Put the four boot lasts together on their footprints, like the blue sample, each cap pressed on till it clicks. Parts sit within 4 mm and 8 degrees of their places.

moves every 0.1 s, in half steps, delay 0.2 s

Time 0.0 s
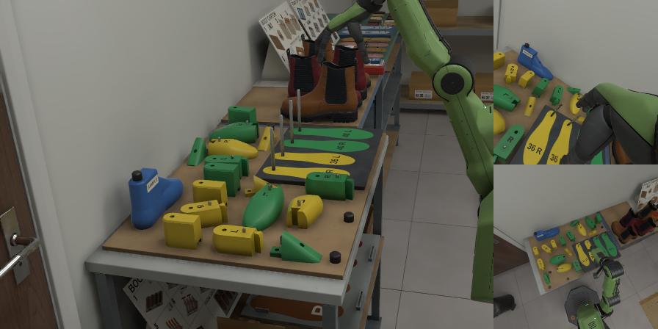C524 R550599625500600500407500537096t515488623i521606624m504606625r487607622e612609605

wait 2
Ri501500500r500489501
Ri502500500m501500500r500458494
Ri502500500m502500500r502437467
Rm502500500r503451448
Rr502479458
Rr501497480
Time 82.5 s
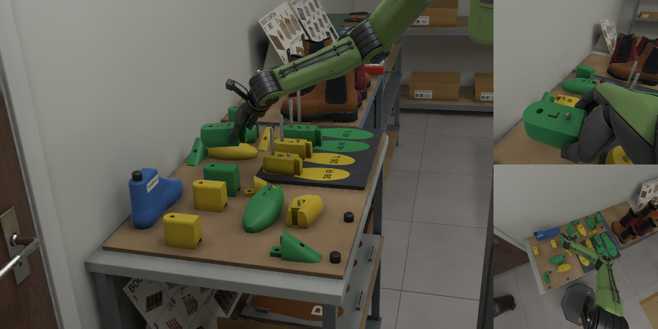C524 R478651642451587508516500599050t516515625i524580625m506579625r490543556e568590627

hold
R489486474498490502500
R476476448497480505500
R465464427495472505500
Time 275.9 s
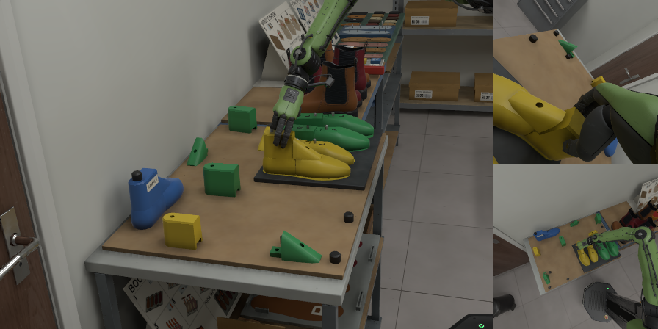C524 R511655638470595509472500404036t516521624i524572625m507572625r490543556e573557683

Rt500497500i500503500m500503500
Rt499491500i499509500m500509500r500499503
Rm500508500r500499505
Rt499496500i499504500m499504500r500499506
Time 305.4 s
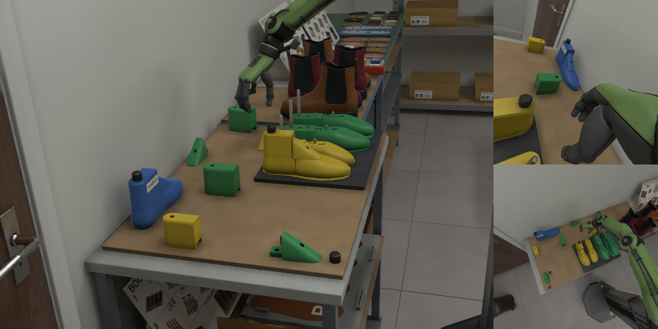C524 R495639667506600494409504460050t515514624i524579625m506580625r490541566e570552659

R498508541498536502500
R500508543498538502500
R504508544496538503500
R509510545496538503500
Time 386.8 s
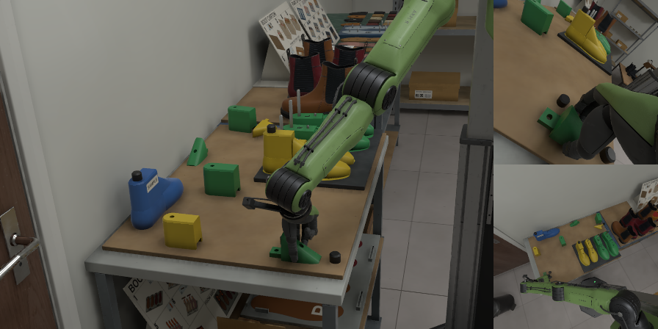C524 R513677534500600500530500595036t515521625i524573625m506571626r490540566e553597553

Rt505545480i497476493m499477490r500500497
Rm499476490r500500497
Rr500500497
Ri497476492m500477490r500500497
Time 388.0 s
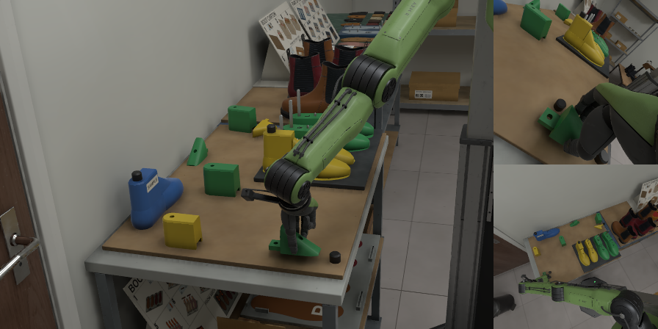C524 R513668534500600501530499596033t515523624i523571625m506570625r490542557e554590554

R500454502e500454500
R502464502e499448494
R502478500e498460492
R502492500
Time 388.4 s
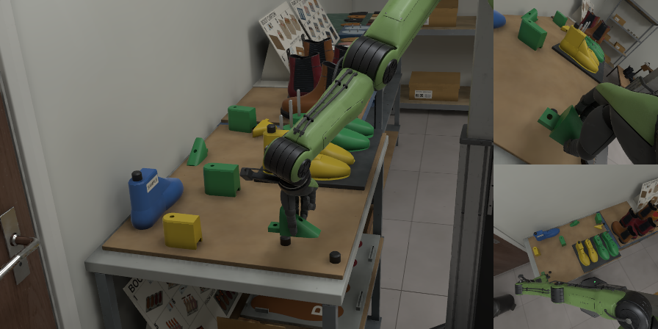C524 R513659535500600501530499596033t515523624i523571625m506570625r490543556e554579554

hold
hold
hold
R498494500
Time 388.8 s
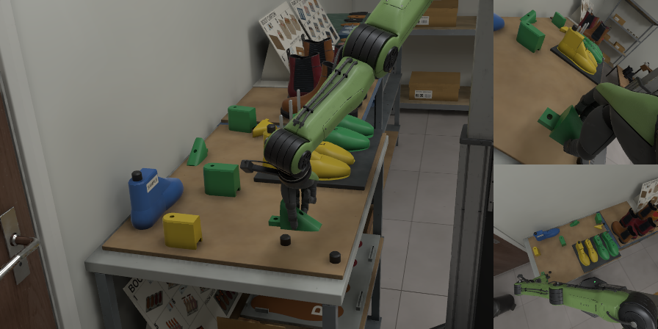C524 R513658535500600500530500595033t515523624i523571625m506570625r490543556e554577553

R484476503500504502500
R470456504502508502500
R456436506502512500500
R451428510502512500500
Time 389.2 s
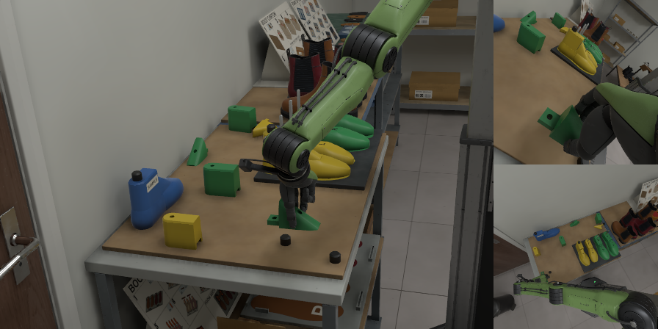C524 R511655535500600501532499595033t515523624i523571625m506570625r490543556e552575554

R450424514502512500500
R453428521502510500500
R462448524
R474474523500500498500
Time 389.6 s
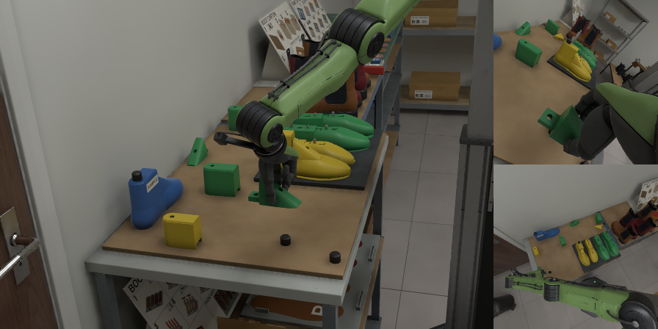C524 R501640537500600502540498592033t515523624i523571625m506570625r490543556e544566554

R487492515
R495498505500498500500
hold
hold
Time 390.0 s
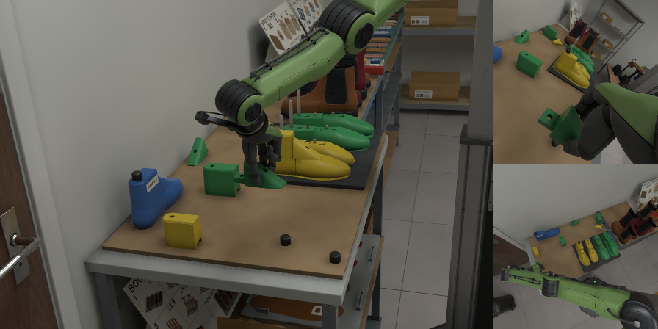C524 R496635541501600501540498592033t515523624i523571625m506570625r490543556e542565556

hold
B496500499
Rt504545480 B490500498
B482500497
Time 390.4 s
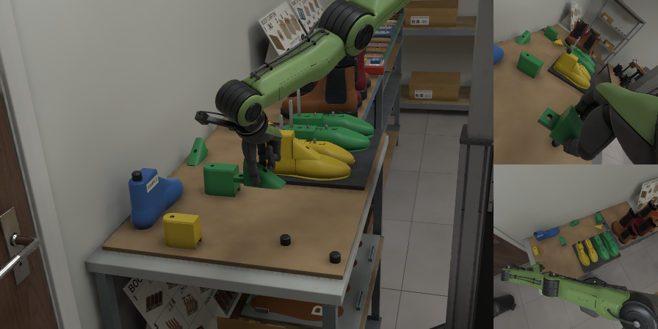C524 R496635541501600502540498592033t515523624i523571625m506570625r490543556e542565557

B475500496
B468500495
B461500494
B454500493
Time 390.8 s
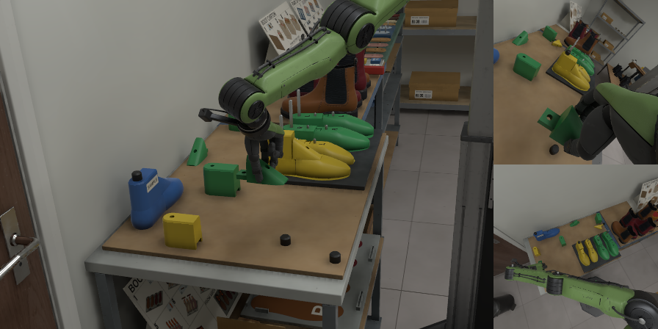C524 R498635550501600502541498591033t514523624i523571625m506570625r490543556e546565567

B449500492
B444501491
B439501490
B435501490
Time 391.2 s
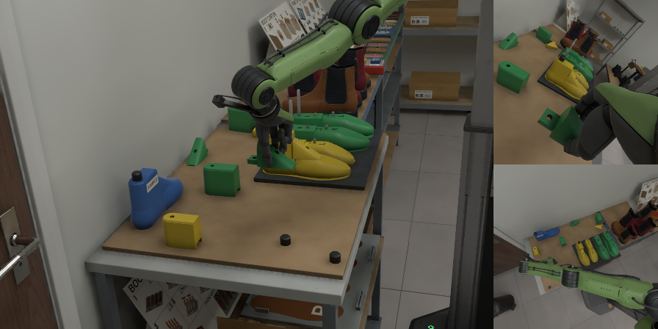C524 R505635571501600502542498591033t514523624i523571625m506570625r490543556e553565589

B432501491
B429501490
B427501490
B425501489
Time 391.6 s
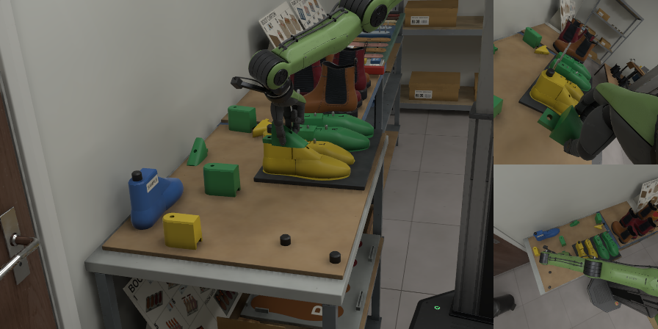C524 R515635602501600502545498589033t514523624i523571625m506570625r490543556e564565618

B425501489
B426501490
B427501490
B429501490
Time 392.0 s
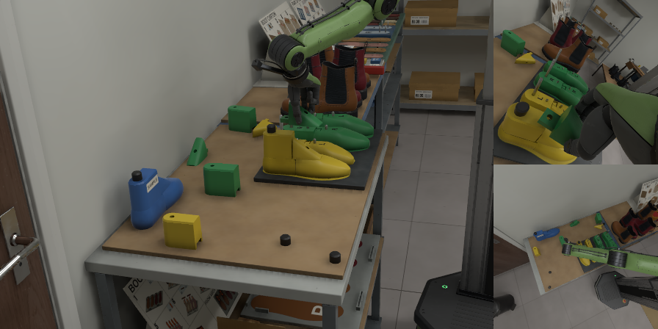C524 R527635635501600502548498588033t514523624i523571625m506570625r490543556e577565650

B431501490
B434501490
B439500491
B444500492
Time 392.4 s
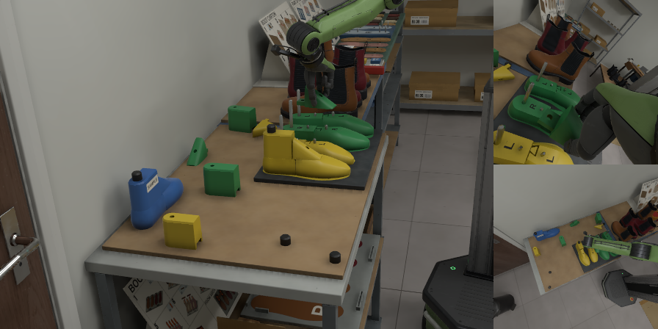C524 R540635666501600502551498586033t514523624i523571625m506570625r490543556e589565679

B449500492
B454500492
B460500494
B467500494
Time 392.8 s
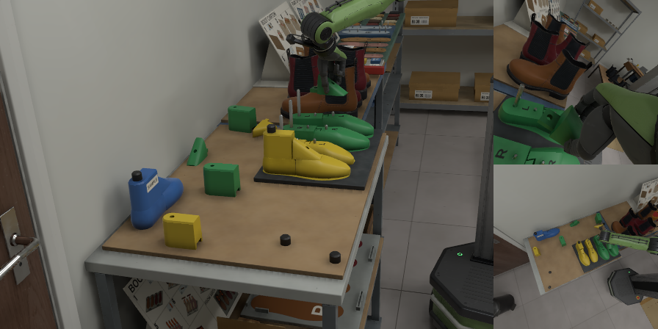C524 R551635690501600501553498585033t514523624i523571625m506570625r490543556e600565700

B475500495
B482500497
R499502494 B489500498
B496500502
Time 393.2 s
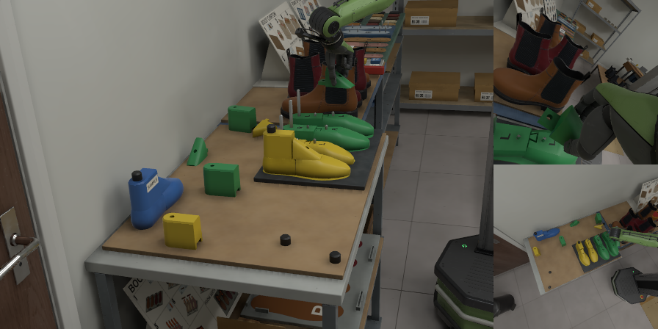C524 R557635705501600501554498584033t514523624i523571625m506570625r490543556e605565712

B500500513
B500500532
R501498496 B500500549
R505498495 B500500558
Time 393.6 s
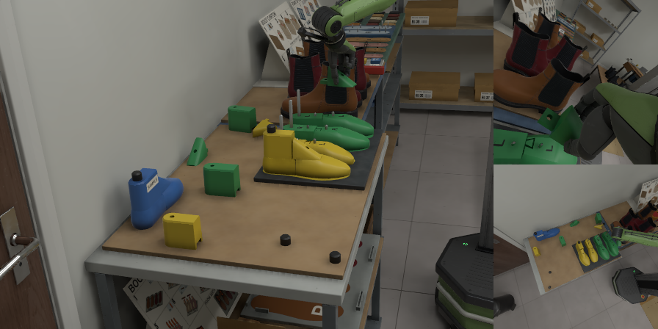C524 R558635702501600501552498585033t514523624i523571625m506570625r490543556e607565708

B500500556
B500500546
R498498502 B500500528
R497498505
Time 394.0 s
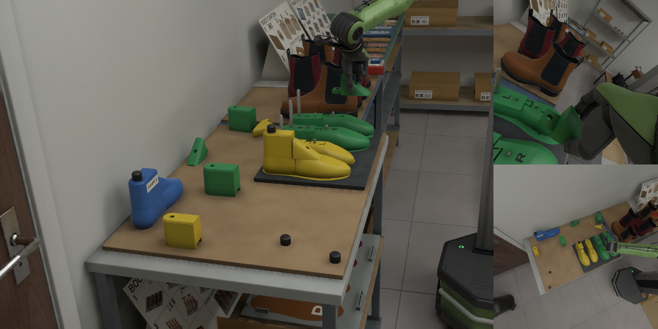C524 R567635676501600502538498592033t514523624i523571625m506570625r490543556e613566691

R495500507
hold
hold
hold
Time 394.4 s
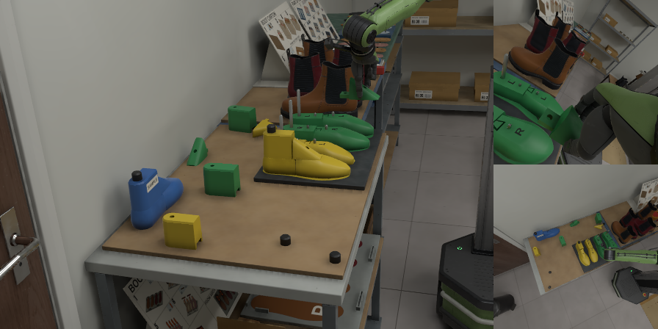C524 R568635672501600502535498594033t514523624i523571625m506570625r490543556e614565689

hold
hold
hold
R486506523500496498500
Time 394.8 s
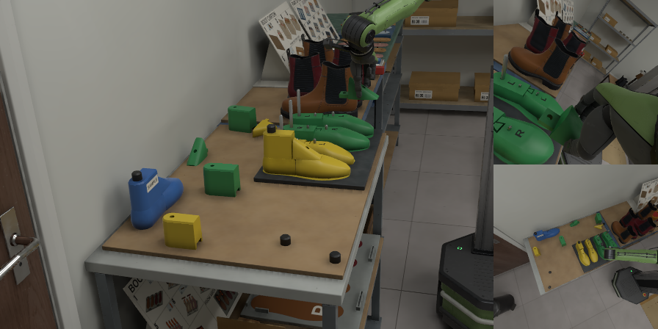C524 R568635672501600502535498594033t514523624i523571625m506570625r490543556e614565689

R474514544502490498500
R464522564502488498500
R461526573504486497500
R459522581504486499500
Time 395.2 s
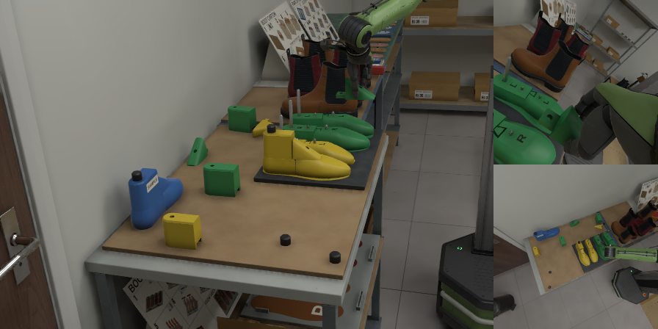C524 R565637677502600502531497595033t514523624i523571625m506570625r490543556e612567694

R459518581506488499500
R461512581506488499500
R464510578506488499500
R469506561504490501500
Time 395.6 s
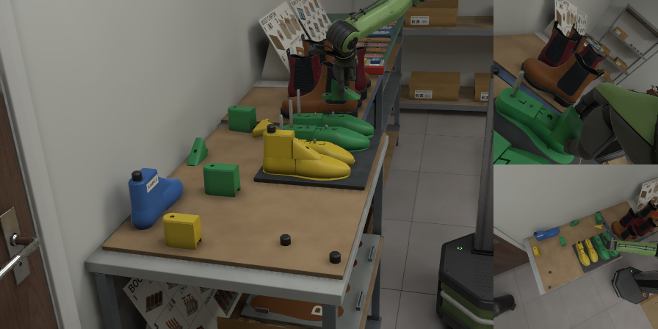C524 R556642694503600505522494597033t514523624i523571625m506570625r490543556e609571703

R479502541504494501500
R492498520
R499498506
hold
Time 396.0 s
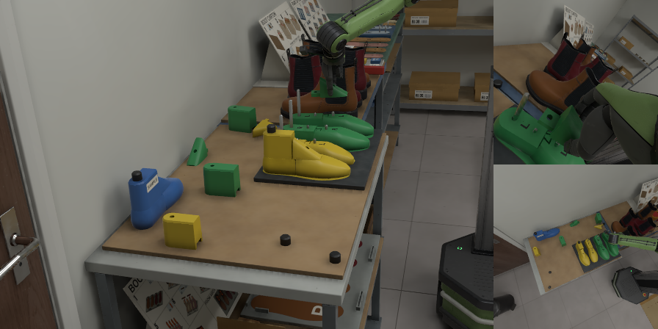C524 R550643706503600509516491598033t514523624i523571625m506570625r490543556e607572708

hold
R502504500
R504508499498502502500
hold
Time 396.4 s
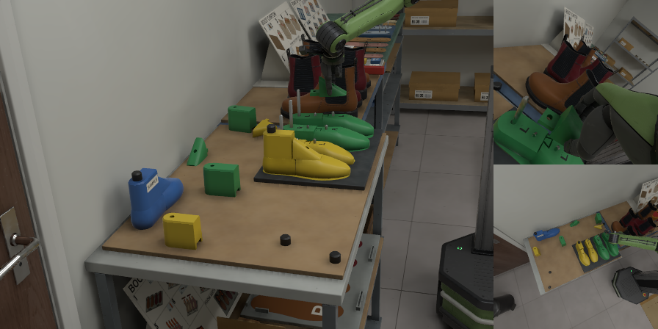C524 R550643706503600509516491598033t514523624i523571625m506570625r490543556e607572708

hold
hold
R500500500
R500510500e500508498
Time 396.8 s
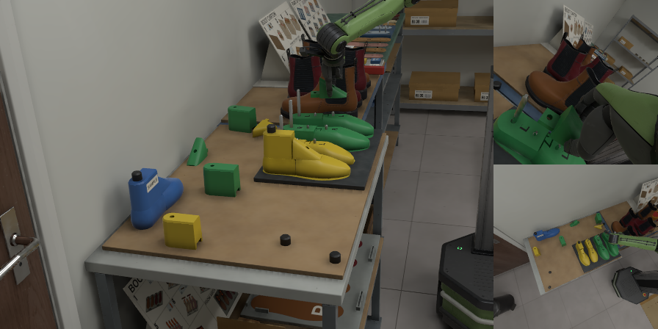C524 R551644706502600509517491598033t514523624i523571625m506570625r490543556e607572708

R500526500e500526500
R502542500e500540498
R500550500e500544498
R500552498e500544498
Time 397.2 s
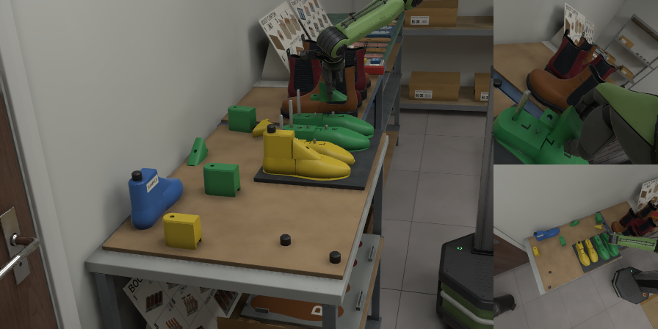C524 R551649706502600508517491598033t514523624i523571625m506570625r490543556e607576708

R500546498e500546500
R500532500e498544502
Re498526502
hold
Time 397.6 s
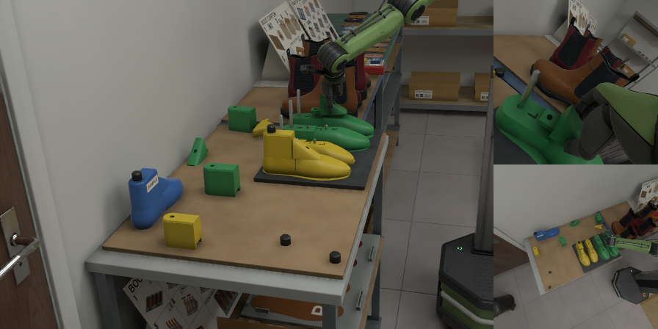C524 R551658706502600508517491598033t514523624i523571625m506570625r490543556e607586708

hold
hold
R502500498
hold
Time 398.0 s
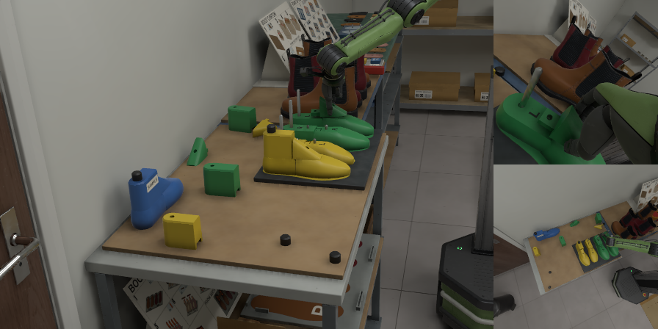C524 R551659706502600509517491598033t514523624i523571625m506570625r490543556e607586708

R499500494498506502500
R498500490495510505500
R497500486495512505500
R497500484493512507500
R497500482493512507500
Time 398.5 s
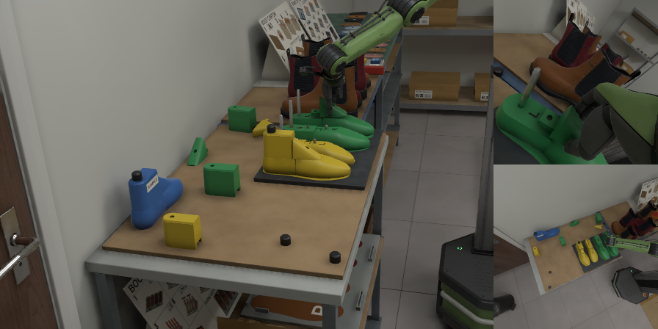C524 R550659706500600507522493597033t513523624i523571625m506571625r490543556e606584706

R497500482495512505500
R498500488496508503500
R498498492498502502500t506544480
R499498494
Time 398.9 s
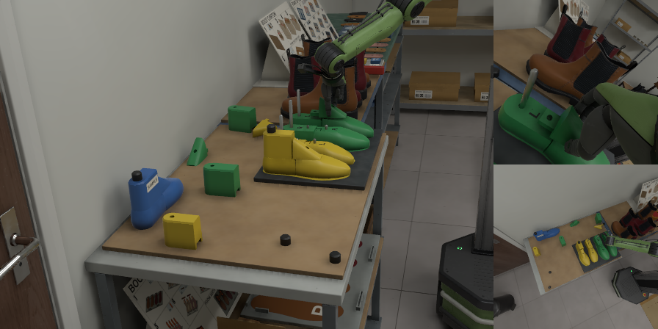C524 R550659703497600503531498595033t514523624i523571625m506570625r490543556e605581703

hold
hold
R500500500500496500500
R501500504502494498500
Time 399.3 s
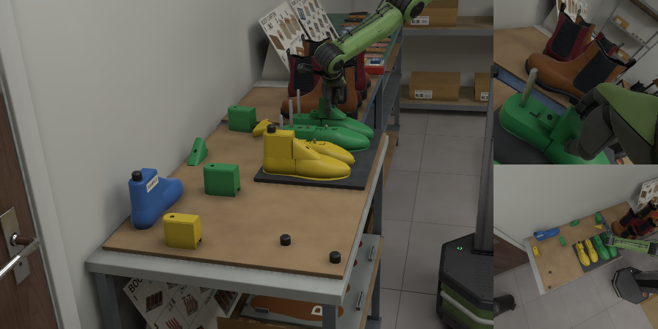C524 R550659703497600503531498595033t514523624i523571625m506570625r490543556e605581703

R501498504502494498500
R500498502
hold
hold
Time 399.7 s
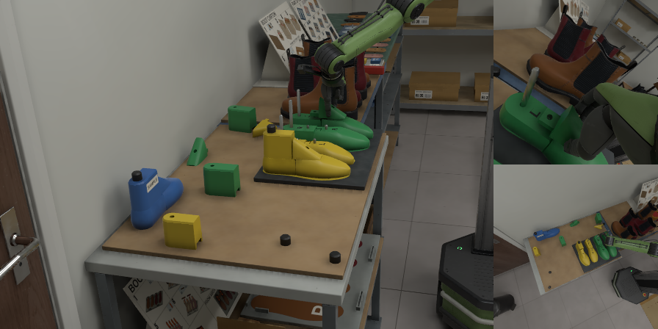C524 R550659703498600504528496596033t515523624i523571625m506570625r490543556e606582704

R502500502500498500500
R503500504502496500500
hold
hold
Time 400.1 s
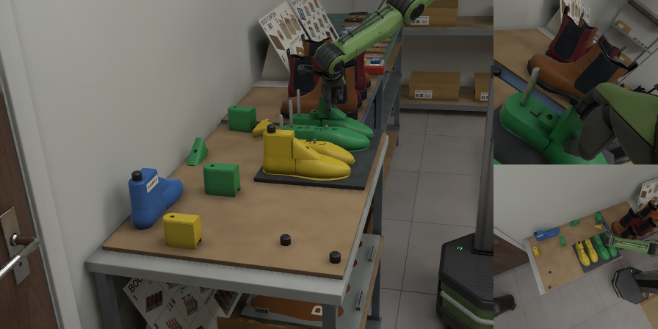C524 R550659703498600505526496596033t515523624i523571625m506570625r490543556e606583704

hold
R501498504500498500500
R501498504500496498500
R503498504
